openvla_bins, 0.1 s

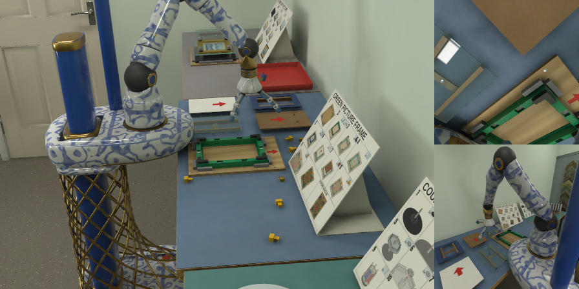R 124 -120 2031, 4 89 45, 33 41 -85, 142, tips 0 -109 127, 95 55 129, -94 54 130. Base. Camera 901, -4 -89 -45

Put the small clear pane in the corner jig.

128 128 128 128 128 128 255 128 128 128 128 128 128 128 128 128 123 141 128
